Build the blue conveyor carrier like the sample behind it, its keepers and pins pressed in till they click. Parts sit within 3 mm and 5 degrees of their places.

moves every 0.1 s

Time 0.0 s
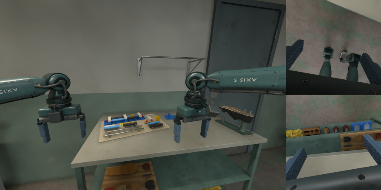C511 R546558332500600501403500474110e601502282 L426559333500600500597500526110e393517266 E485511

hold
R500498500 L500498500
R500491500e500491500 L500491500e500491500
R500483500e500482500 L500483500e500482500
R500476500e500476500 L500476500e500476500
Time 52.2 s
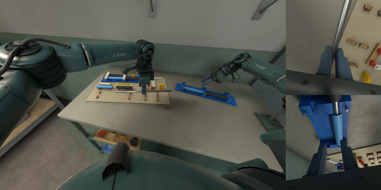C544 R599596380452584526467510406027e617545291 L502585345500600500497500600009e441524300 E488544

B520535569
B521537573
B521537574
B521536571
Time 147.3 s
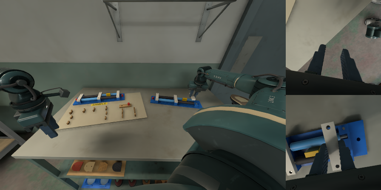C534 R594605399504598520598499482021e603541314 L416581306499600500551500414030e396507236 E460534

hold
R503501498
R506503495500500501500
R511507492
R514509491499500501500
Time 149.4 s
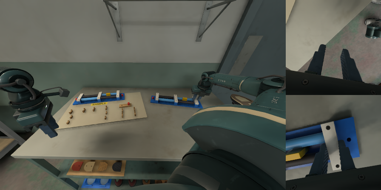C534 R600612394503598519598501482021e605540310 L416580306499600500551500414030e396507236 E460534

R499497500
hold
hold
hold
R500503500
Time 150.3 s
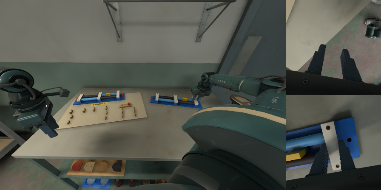C534 R601612395503598521598501482021e605540312 L416580307499600500551501414030e397507237 E460534

R500520500
hold
hold
R500518500
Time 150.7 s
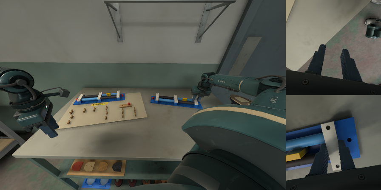C534 R601612396503598521598501481021e605540312 L416581307500600500551501414030e397507237 E460534

R500514500
R500508500
R499503500
R499499500
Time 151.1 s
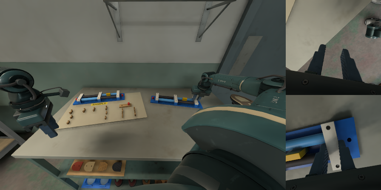C534 R600612395503598521598501482021e605540311 L416580307499600500551500414030e396507236 E460534

R500497500
hold
hold
R499499500
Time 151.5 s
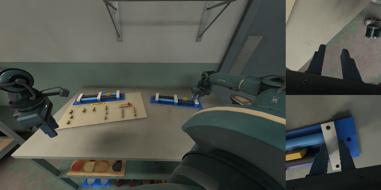C534 R600611395503598519598500482021e605540311 L416580306499600500551500414030e396507236 E460534

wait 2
R500501500
R500502500
R500503500
R500503500
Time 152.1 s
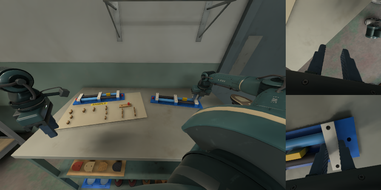C534 R600612395503598519598500482021e605540311 L416580306499600500551500414030e396507236 E460534

hold
hold
hold
hold
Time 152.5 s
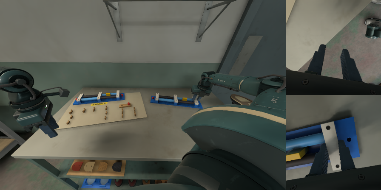C534 R600612395503598519598500482021e605540311 L416580306499600500551500414030e396507236 E460534

R500501500499500500510
R500501500499500500508
R500501501500500500500
R500500500
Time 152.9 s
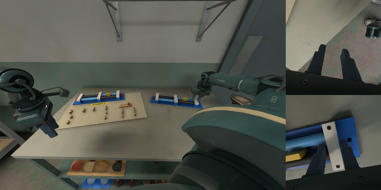C534 R600612395503598519598500482029e605540311 L416580306499600500551500414030e396507236 E460534

R500497500
R500491501
R500486503
R501485504
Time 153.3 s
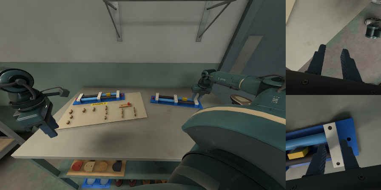C534 R600608395503598519598500482029e605540311 L416580306499600500551500414030e396507236 E460534

R500489504
R500495502
hold
hold
R500500499500500500471
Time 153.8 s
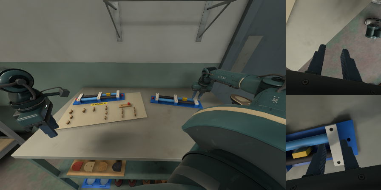C534 R600606396503598519598501482029e604540311 L416580306499600500551500414030e396507236 E460534

hold
hold
hold
hold
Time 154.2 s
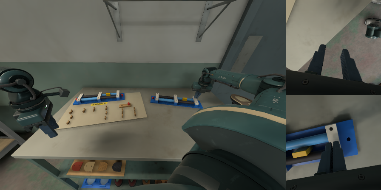C534 R600606396503598519598501482000e605540311 L416580306499600500551500414030e396507236 E460534

hold
R500502500
R500505501
R500509501
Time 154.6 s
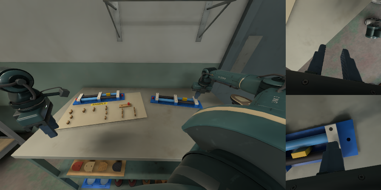C534 R600607396503598519598500482000e604540311 L416580306499600500551500414030e396507236 E460534

R500512500
R500514500
R500514500
R500518500
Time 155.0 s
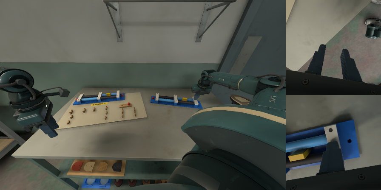C534 R601610397503598520598501481000e604540313 L416580307499600500551500414030e397507237 E460534

R500520500
R500521500
hold
R500519500
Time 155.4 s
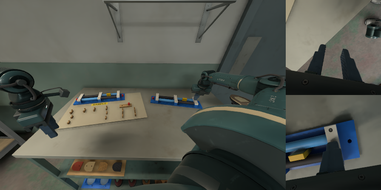C534 R601610397503598521598501481000e605540313 L416581307500600500551501414030e397507237 E460534

R501513500
R500505500
R500495500e502502499
R500488500e503502498
